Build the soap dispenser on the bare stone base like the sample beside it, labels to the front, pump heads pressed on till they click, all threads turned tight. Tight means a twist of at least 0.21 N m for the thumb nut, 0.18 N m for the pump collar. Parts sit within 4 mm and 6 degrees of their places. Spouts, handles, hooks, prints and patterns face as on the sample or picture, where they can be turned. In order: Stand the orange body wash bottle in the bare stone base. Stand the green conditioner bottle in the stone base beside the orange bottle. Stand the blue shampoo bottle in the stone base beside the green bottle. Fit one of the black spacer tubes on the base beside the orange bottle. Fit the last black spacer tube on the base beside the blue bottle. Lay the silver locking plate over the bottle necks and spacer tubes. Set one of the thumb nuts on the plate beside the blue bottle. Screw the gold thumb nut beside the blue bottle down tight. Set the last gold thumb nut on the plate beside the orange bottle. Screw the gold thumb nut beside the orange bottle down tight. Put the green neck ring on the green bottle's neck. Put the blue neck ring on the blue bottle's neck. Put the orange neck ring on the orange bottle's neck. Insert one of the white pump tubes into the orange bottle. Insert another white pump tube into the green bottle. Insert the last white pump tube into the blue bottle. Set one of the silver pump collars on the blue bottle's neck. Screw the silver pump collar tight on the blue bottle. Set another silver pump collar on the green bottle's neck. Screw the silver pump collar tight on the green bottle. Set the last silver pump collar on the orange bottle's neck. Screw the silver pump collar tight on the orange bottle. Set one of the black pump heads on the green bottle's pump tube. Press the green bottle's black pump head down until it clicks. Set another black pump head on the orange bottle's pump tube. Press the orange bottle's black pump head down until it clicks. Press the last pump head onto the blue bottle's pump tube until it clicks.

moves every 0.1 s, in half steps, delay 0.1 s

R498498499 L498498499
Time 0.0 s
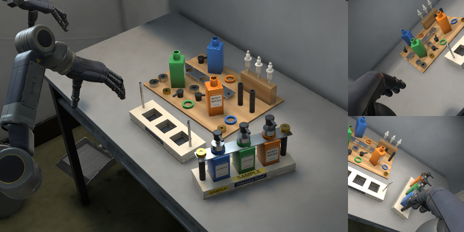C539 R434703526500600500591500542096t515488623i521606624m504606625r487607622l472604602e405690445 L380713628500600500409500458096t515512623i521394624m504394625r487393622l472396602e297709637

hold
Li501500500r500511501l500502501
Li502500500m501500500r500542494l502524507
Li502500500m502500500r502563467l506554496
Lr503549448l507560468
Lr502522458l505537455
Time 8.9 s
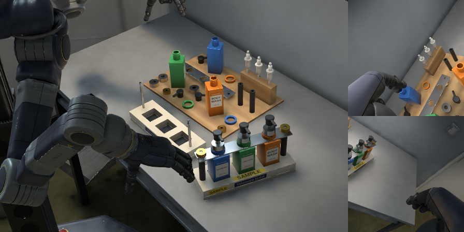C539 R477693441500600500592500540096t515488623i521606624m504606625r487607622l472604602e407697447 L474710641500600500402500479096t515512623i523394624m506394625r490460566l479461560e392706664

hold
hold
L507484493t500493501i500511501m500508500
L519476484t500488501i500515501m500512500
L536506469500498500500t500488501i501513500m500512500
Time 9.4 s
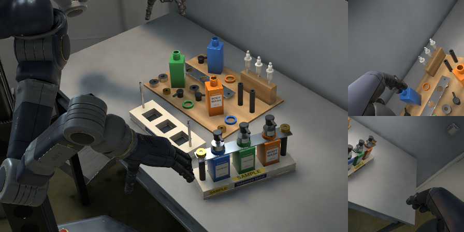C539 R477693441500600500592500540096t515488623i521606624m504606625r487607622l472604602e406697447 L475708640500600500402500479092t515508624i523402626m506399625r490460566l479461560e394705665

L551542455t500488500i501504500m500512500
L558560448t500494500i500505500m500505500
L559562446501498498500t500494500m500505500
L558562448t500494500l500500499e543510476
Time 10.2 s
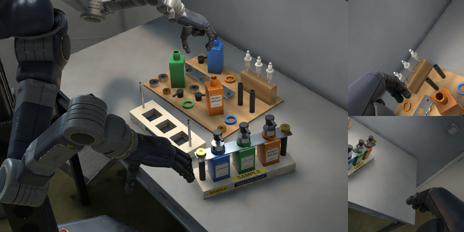C539 R477693441500600500592500540096t515488623i521606624m504606625r487607622l472604602e406697447 L502733617499600500403499476055t515487624i524417625m506416625r490460565l479461559e417708655

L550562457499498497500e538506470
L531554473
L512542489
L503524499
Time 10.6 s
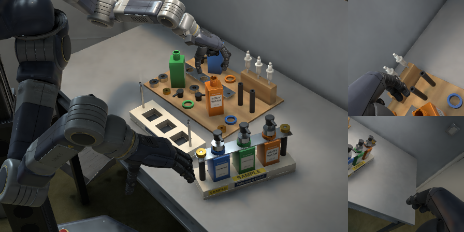C539 R477693441500600500592500540096t515488623i521606624m504606625r487607622l472604602e406697447 L510744610500600500403500475063t515492624i524414625m506414625r490460566l479461560e422709651

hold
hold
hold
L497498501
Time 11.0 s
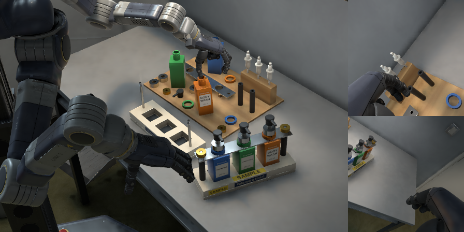C539 R477693441500600500592500540096t515488623i521606624m504606625r487607622l472604602e406697447 L510746610500600500403500475063t515492624i524414625m506414625r490460566l479461560e421710650

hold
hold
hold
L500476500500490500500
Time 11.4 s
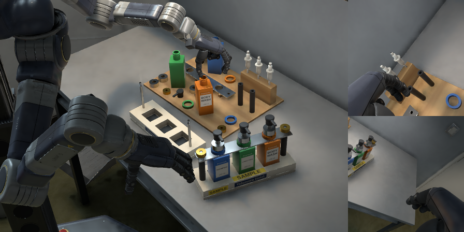C539 R477693441500600500592500540096t515488623i521606624m504606625r487607622l472604602e406697447 L510746610500600500403500475063t515492624i524414625m506414625r490460566l479461560e421710650

L506458499500478500500
L512464496500460500500
L518480495500442500500e561482465
L520488492500436500500e567480456
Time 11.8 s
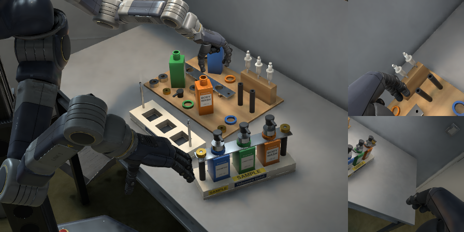C539 R477693441500600500592500540096t515488623i521606624m504606625r487607622l472604602e406697447 L513739609500600500415500448063t515492624i524414625m506414625r490460566l479461560e431708645

L520490492500436500500e564480450
L519492494500436500500e562478443
L518494495500434500500e558472441
L519494494500434500500
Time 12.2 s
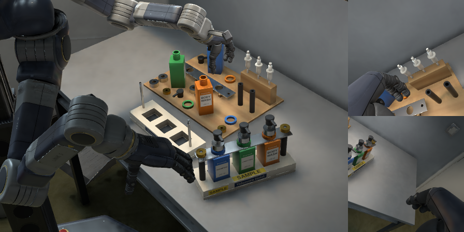C539 R477693441500600500592500540096t515488623i521606624m504606625r487607622l472604602e406697447 L517738608500600500444500417063t515492624i524414625m506414625r490460566l479461560e441704637

L519492494500436500500
L519494494500436500500
L519500494501440498500
L512514496501456498500
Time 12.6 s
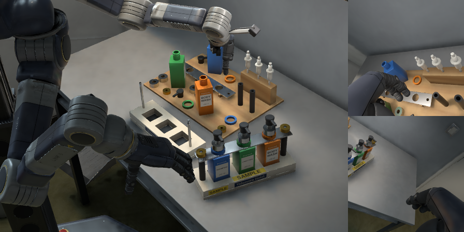C539 R477693441500600500592500540096t515488623i521606624m504606625r487607622l472604602e406697447 L522737606500600500496500400063t515492624i524414625m506414625r490460566l479461560e454695619

L504528501500472500500
L499522502
R498498503 L499506502500498500500
hold
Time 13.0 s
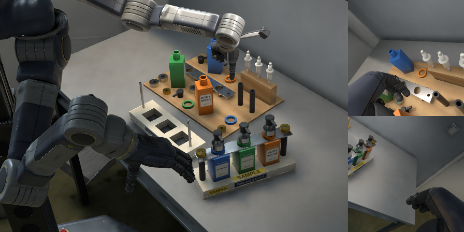C539 R477693441500600500592500540096t515488623i521606624m504606625r487607622l472604602e406697447 L523741605500600500509500400063t515492624i524414625m506414625r490460566l479461560e456693614

hold
L487482505500496500500
L475468512500490500500
L468482514500488500500e494506523
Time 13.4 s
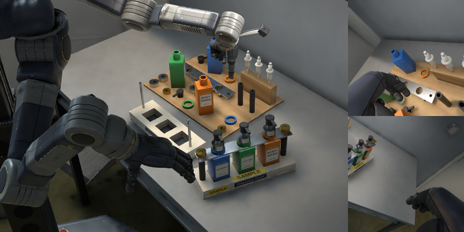C539 R478693441500600500592500540096t515488623i521606624m504606625r487607622l472604602e406697447 L522738606500600500511500401063t515492624i524414625m506414625r490460566l479461560e456693615

L466506513498488499500e500492542
L463518515500486500500e506476555
L463518518500486500500e506472551
L465524515499488502500e501482537
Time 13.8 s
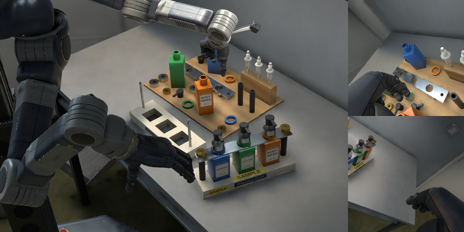C539 R477693441500600500592500540096t515488623i521606624m504606625r487607622l472604602e406697447 L514740609501600501522500403063t515492624i524414625m506414625r490460566l479461560e456690626

L476532510499490502500e496500517
L485532507e494510501
L493518503500498500500
L496504502
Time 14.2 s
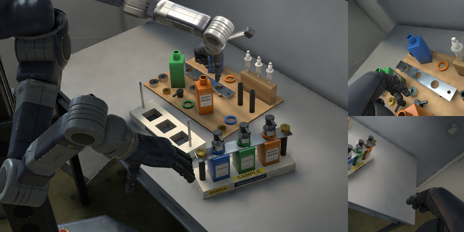C539 R477693441500600500592500540096t515488623i521606624m504606625r487607622l472604602e406697447 L510746611500600500527500404063t515492624i524414625m506414625r490460566l479461560e455691629

hold
hold
hold
L497478501500510500500
L497460501500522500500
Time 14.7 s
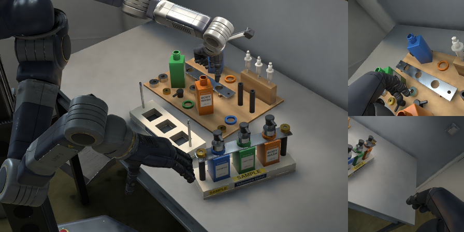C539 R477693441500600500592500540096t515488623i521606624m504606625r487607622l472604602e406697447 L510746611500600500527500404063t515492624i524414625m506414625r490460566l479461560e454691629

L493468503500538500500e494488537
L492484504500552500500e487494547
L492494504500560500500e480498550
L492498502500562500500e475498551
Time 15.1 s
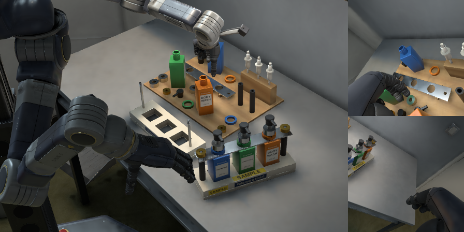C539 R477694441500600500592500540096t515488623i521606624m504606625r487607622l472604602e406698447 L510740611500600500500500400063t515492624i524414625m506414625r490460566l479461560e453690636

L492500502500562500500
L493502503500560500500
L493502503500560500500e470490554
L492500502500562500500
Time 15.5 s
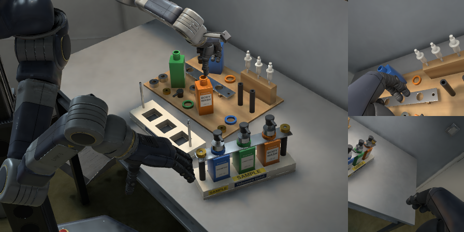C539 R477693441500600500592500540096t515488623i521606624m504606625r487607622l472604602e406697447 L509740611500600501454501411063t515492624i524414625m506414625r490460566l479461560e447689648

L491498503499562502500
L492498504497560501500e461482553
L493500503498560499500e460480550
L493500503500562500500
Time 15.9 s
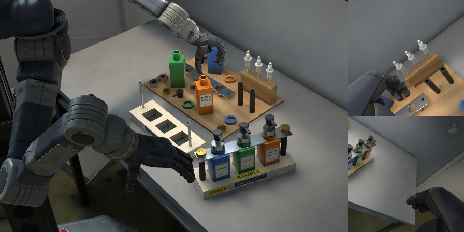C539 R477693441500600500592500540096t515488623i521606624m504606625r487607622l472604602e406697447 L507741611500600500418500442063t515492624i524414625m506414625r490460566l479461560e439686660

L493500503500562500500e460476543
L493500503498560499500
L492498502498560499500
L493498503498562499500e476458532
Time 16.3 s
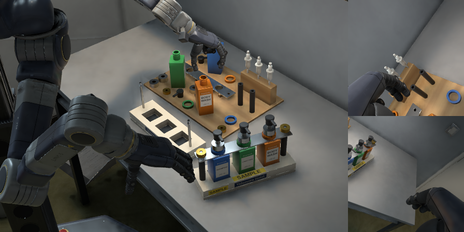C539 R477693441500600500592500540096t515488623i521606624m504606625r487607622l472604602e406697447 L506741611500600500400500491063t515492624i524414625m506414625r490460566l479461560e428680671

L493500503500562500500
L492500504499562502500
L492500502499560502500
L493500503500558500500
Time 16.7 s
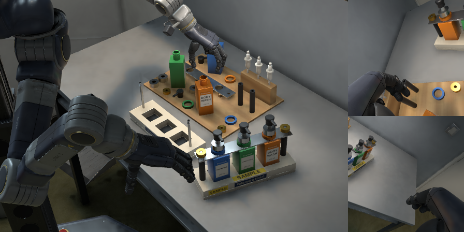C539 R477693441500600500592500540096t515488623i521606624m504606625r487607622l472604602e406697447 L505741611499600500405499533063t515492624i524414625m506414625r490460566l479461560e426671675

L493500503498558499500
L494498501498558499500
L493498500498558499500
L493500500498562499500
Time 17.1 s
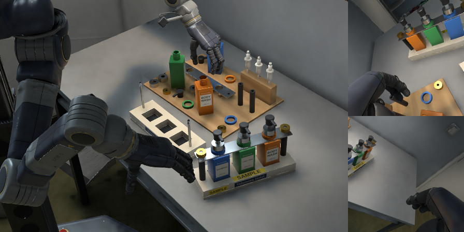C539 R477693441500600500592500540096t515488623i521606624m504606625r487607622l472604602e406697447 L504741612500600500428499569063t515492624i524414625m506414625r490460566l479461560e427668675

L492502502500564500500e518530481
L492504502500562500500
L493516500500548500500
L496530499500530500500
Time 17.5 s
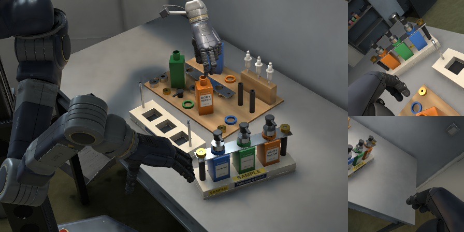C539 R477693441500600500592500540096t515488623i521606624m504606625r487607622l472604602e406697447 L503742612500600500467500594063t515492624i524414625m506414625r490460566l479461560e430675672

L496524499500516500500
L496510502
hold
hold
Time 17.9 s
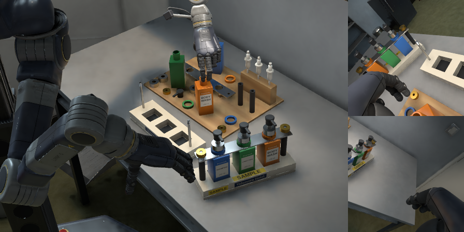C539 R477693441500600500592500540096t515488623i521606624m504606625r487607622l472604602e406697447 L502747612499600500481500598063t515492624i524414625m506414625r490460566l479461560e432679669

hold
hold
L499498502
hold
L499498502
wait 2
L498508503501498498500
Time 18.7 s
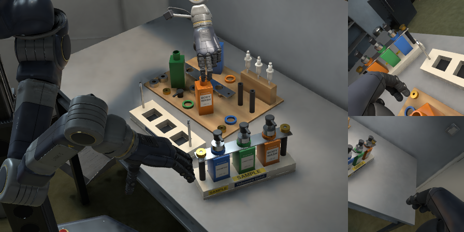C539 R477693441500600500592500540096t515488623i521606624m504606625r487607622l472604602e406697447 L502746612499600500481500598063t515492624i524414625m506414625r490460566l479461560e432678669

L497520505501494498500e494504501
L495532504e497512498
L496542502e500520490
L498544499e502524487
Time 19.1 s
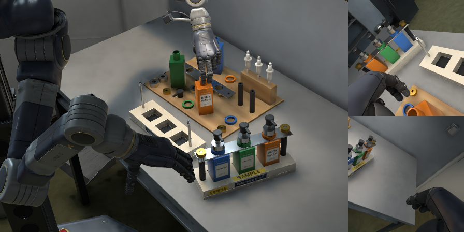C539 R477693441500600500592500540096t515488623i521606624m504606625r487607622l472604602e406698447 L502751613500600500478500598063t515492624i524414625m506414625r490460566l479461560e432680668

L498542499e502522487
L497534501e501520488
L499524502t500495500i500504500m500504500e501512491
Lt500494500i500505500m500505500
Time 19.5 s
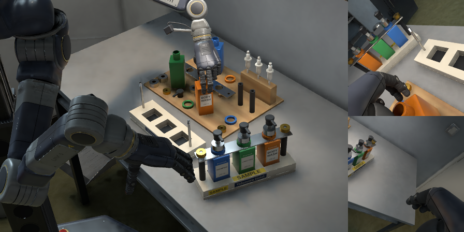C539 R478693441500600500592500540096t515488623i521606624m504606625r487607622l472604602e406697447 L502760613500600500478500598063t515492624i524414625m506414625r490460566l479461560e432685666

L497502501498498499500t500494500i500505500m500505500
Lt500495500i500505500m500505500
L496498502500500500500t500496500i500505500m500505500
Lt500496500i500505500m501505500
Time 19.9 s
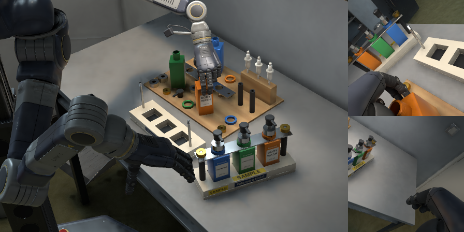C539 R477693441500600500592500540096t515488623i521606624m504606625r487607622l472604602e406697447 L502761613500600500478500597050t515486624i524420625m506420625r490460566l479461560e432686665

L499500502t500501500i500501500m501500500
Lt500489499i500504499m500504499r500500499l500500499
Lt501478496i499509499m499509498r500500497l501500497
Lt502471493i499513498m499513497
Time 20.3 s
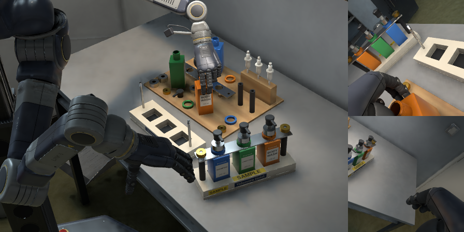C539 R477693441500600500592500540096t515488623i521606624m504606625r487607622l472604602e406697447 L502761613500600500478500598046t515484624i524423625m506423625r490460565l478461559e432686665

Li499514497m500513496r500500497l501499497
L497494501501502498500t502471493i499516497m500515496r500500497l501500497
L497476498t502472493l501500498
L495456494500504500500r500500497l500500498
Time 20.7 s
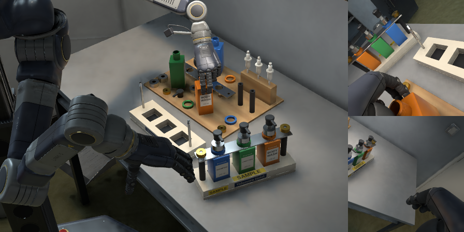C539 R477693441500600500592500540096t515488623i521606624m504606625r487607622l472604602e406697447 L502761613500600500479500598044t515483624i524424625m506423625r490460562l479461556e432685665

L488444479500516500500
L479442464500530500500t503471492r500499497l500500498e523468499
L475458451500538500500e530476489
L475480448499540502500r500499498l500499498e532492478
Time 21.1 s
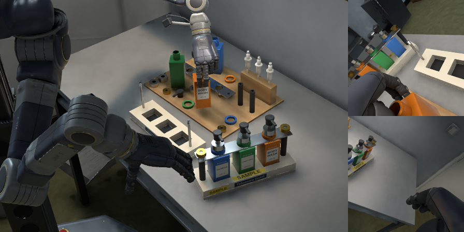C539 R477693441500600500592500540096t515488623i521606624m504606625r487607622l472604602e406697447 L500750608501600501491500600044t515483624i524424625m506423625r490460559l479461554e434680667

L473492447499542502500e534498472
L473494447500542500500e536496469
L472494446500540500500r499499499l500499499e534496468
L472494446500540500500e537496465
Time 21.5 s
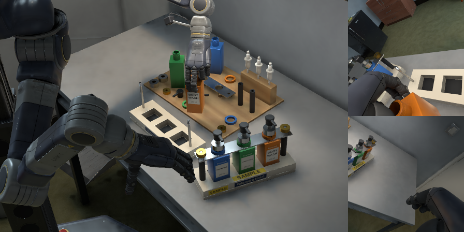C539 R478693441500600500592500540096t515488623i521606624m504606625r487607622l472604602e406697447 L494747595500600500526499597044t516483624i524424625m506423625r490459557l478460552e443678660

L472494446497542501500e537496460
L472494449499542502500
L474494450500540500500
L473494447500540500500
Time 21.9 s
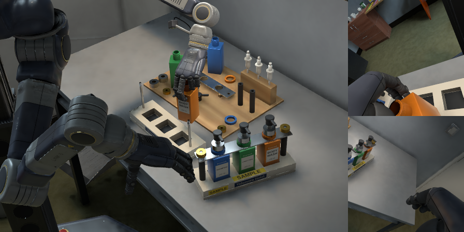C539 R477693441500600500592500540096t515488623i521606624m504606625r487607622l472604602e406697447 L488746583500600500555500584044t516483624i524424625m506423625r490458556l478459551e451677651

L473498447500540500500
L474502450498538499500e531494448
L481516467498526499500
L490526486500512500500
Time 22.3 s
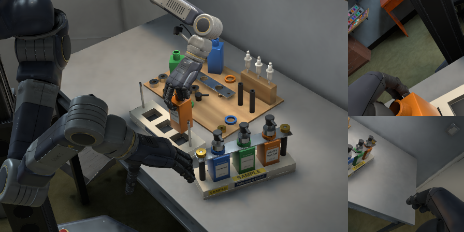C539 R477693441500600500592500540096t515488623i521606624m504606625r487607622l472604602e406698447 L483746572500600499575500566044t516483624i524424625m506423625r490458556l478459551e456677642

L493520495500504500500
hold
hold
hold
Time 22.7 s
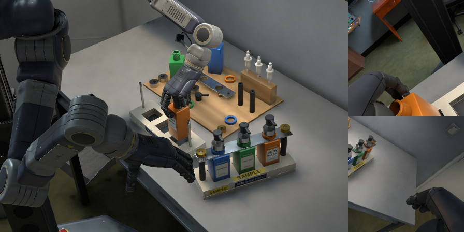C539 R477693441500600500592500540096t515488623i521606624m504606625r487607622l472604602e406698447 L482750570500600500579500562044t516483624i524424625m506423625r490458556l478459551e457679639

L498502503
L498508506499500502500
L498514506
L499518502
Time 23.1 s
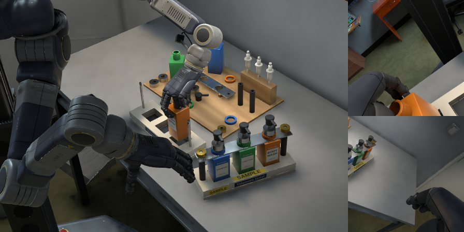C539 R477693441500600500592500540096t515488623i521606624m504606625r487607622l472604602e406698447 L482751571500600499579501562044t516483624i524424625m506423625r490458556l478459551e457679639

L499520502
L497520501
L497520501
L497518501
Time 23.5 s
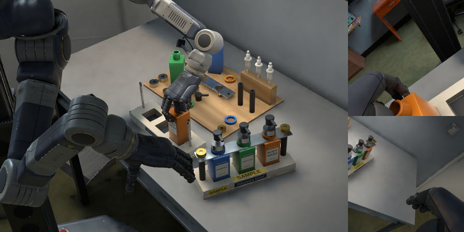C539 R477693441500600500592500540096t515488623i521606624m504606625r487607622l472604602e406698447 L483756571499600499579501562044t516483624i524424625m506423625r490458556l478459551e457682637

L496518502
L498518503
L499510502
hold
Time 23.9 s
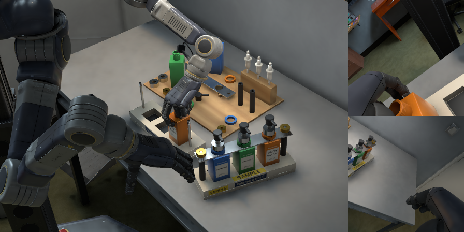C539 R477693441500600500592500540096t515488623i521606624m504606625r487607622l472604602e406698447 L482760571499600499579501562044t516483624i524424625m506423625r490458556l478459551e456684636

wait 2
Lt501485498i499508499m500508499
L497498501500498500500t500501500i500501500m500501500
Lt500501500i500499500m500499500
L498500503500502500500t500502500i500497500m500497500
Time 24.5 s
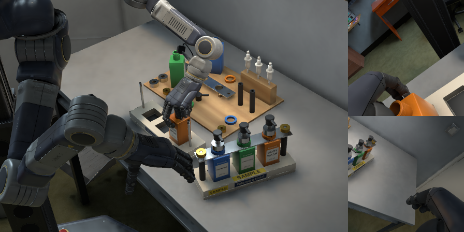C539 R477693441500600500592500540096t515488623i521606624m504606625r487607622l472604602e406698447 L483760571499600499578501562047t516485625i524423625m507423625r490458556l478459551e456684636

Lt500502500i500496500m500496500
L497494501t500508500i500492500m500492500r500501502l500501501
L497472501t500507500i500494500m500494500r501503503l501503503e503480509
L498446506498496499500t500503500i500498500m500498500r500501506l501501505e503470524
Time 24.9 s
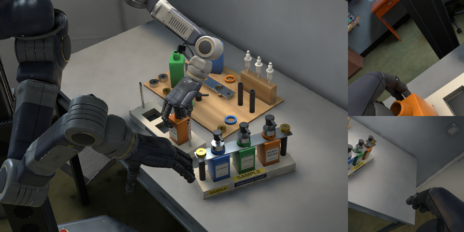C539 R477693441500600500592500540096t515488623i521606624m504606625r487607622l472604602e406698447 L482759571499600499579501561059t516490625i524416626m507416626r490459557l478460552e456684635

L497424522500482500500t500501500i500499500m500499500r500500504l501501503e491466552
L496416541500466500500r500501503l500500502e474466577
L495436560500452500500r500500502l500500502e454474590
L496464573500442500500r500500502
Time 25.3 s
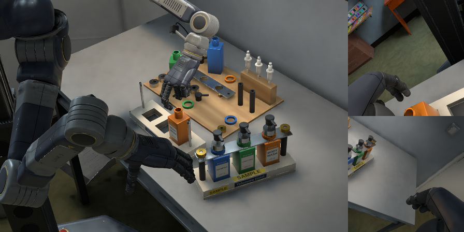C539 R478693441500600500592500540096t515488623i521606624m504606625r487607622l472604602e406698447 L482743577500600499566501575063t515492625i524415625m507414625r490460562l478461556e454677647

L495486577500436500500r500500502l501500502
L494496576500436500500r500500502e418502577
L495500574501436503500r500500502l500500502e418498565
L496500575502436501500e413496559
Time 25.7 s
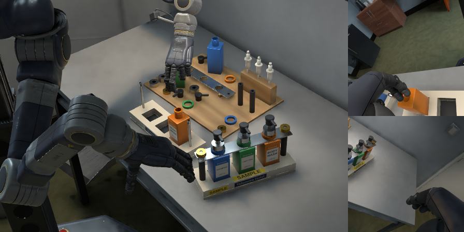C539 R477693441500600500592500540096t515488623i521606624m504606625r487607622l472604602e406698447 L482741593500600499524500597063t515492625i524415625m507414625r490460565l479461558e437676666

L495502574500438500500l500500501e411496550
L494502576500438500500e415492541
L495500577500436500500e418488533
L496500575500436500500e420486527
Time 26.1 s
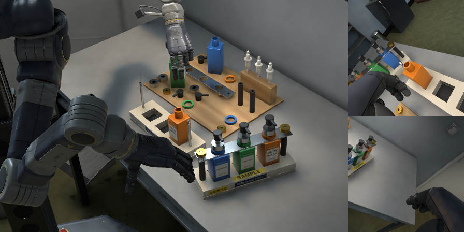C539 R477693441500600500592500540096t515488623i521606624m504606625r487607622l472604602e407697447 L481741610500600500475500597063t515492625i524415625m507414625r490460566l478461559e418675678

L496500575500438500500e426482522
L496500575503438499500
L495500574503436499500
L495500574500436500500
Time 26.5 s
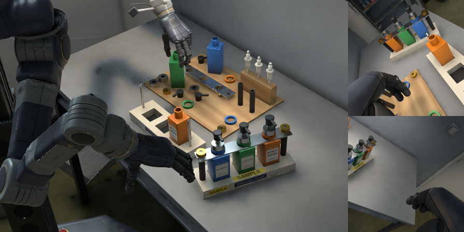C539 R477693441500600500592500540096t515488623i521606624m504606625r487607622l472604602e407698447 L481741629500600500428500570063t515492625i524415625m507414625r490460566l478461559e397669683

L495500574500436500500
L496500575500436500500
L496502575500436500500
L495506570500440500500
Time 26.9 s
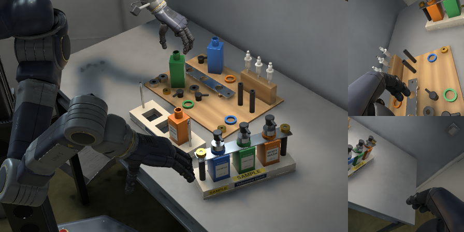C539 R477693441500600500592500540096t515488623i521606624m504606625r487607622l472604602e407698447 L480742646500600500404500528063t515493625i524415625m507414625r490460566l478461559e387668684

L497520547500458500500e477530491
L497532525500478500500
L499522509502490501500
L499506502
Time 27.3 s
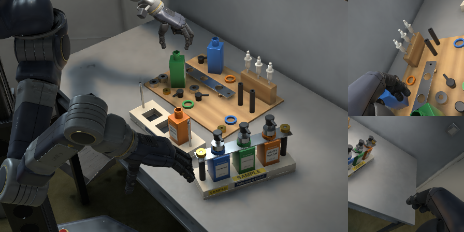C539 R477693442500600500592500540096t515488623i521606624m504606625r487607622l472604602e407697447 L480746652500600500400500507063t515492625i524415625m507414625r490460566l478461559e383673682

hold
hold
hold
hold
L497514501498504499500
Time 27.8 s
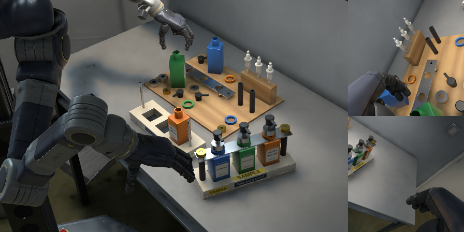C539 R477693441500600500592500540096t515488623i521606624m504606625r487607622l472604602e407697447 L480746652500600501400500506063t515493625i524415625m507414625r490460566l478461559e383674682

L497530501
L497538501499504497500
L498540499
L498540499500500500500
